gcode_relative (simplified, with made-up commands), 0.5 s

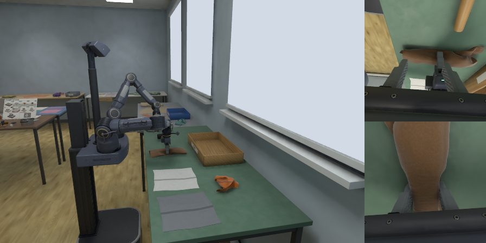R 473 12 25, 0 0 -100, 2 -100 0, 42. L 414 156 151, 1 -52 -85, 100 3 0, 61. Base. Camera 313 -1622 688, 17 95 -25, 99 -17 0

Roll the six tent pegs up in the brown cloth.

T1 G91 G1 X0.0 Y0.6 Z0.5 A0.0 B0.0 C0.0 S37.0
